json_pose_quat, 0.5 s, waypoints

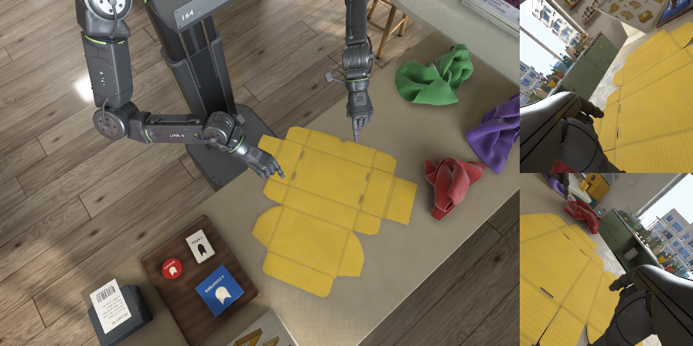R 483 -105 121, 22 3 -98, 87 44 21, 61, tips 13 -11 103, 13 89 104, 5 37 63, -8 34 55, -18 32 50. L 533 190 119, 21 -6 -98, -82 53 -21, 61, tips 13 11 103, 13 -89 104, 5 -37 63, -8 -33 55, -18 -33 50. Base. Camera 773 -297 944, -33 19 -92, 61 79 -6
{"right": {"position": [0.483, -0.105, 0.121], "rotation": [0.084, 0.522, 0.846, 0.071], "gripper": 0.061, "thumb": [0.013, -0.011, 0.103], "index": [0.013, 0.089, 0.104], "middle": [0.005, 0.037, 0.063], "ring": [-0.008, 0.034, 0.055], "little": [-0.018, 0.032, 0.050]}, "left": {"position": [0.533, 0.190, 0.119], "rotation": [0.078, -0.476, 0.873, -0.076], "gripper": 0.061, "thumb": [0.013, 0.011, 0.103], "index": [0.013, -0.089, 0.104], "middle": [0.005, -0.037, 0.063], "ring": [-0.008, -0.033, 0.055], "little": [-0.018, -0.033, 0.050]}, "base": [0.000, 0.000, 0.000]}

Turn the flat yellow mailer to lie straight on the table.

{"right": {"position": [0.482, -0.102, 0.080], "gripper": 0.029, "thumb": [0.013, 0.010, 0.090], "index": [0.014, 0.064, 0.091], "ring": [-0.008, 0.034, 0.056]}, "left": {"position": [0.529, 0.190, 0.080], "gripper": 0.030, "thumb": [0.013, -0.011, 0.090], "index": [0.013, -0.068, 0.091], "middle": [0.005, -0.036, 0.063], "little": [-0.017, -0.033, 0.050]}}
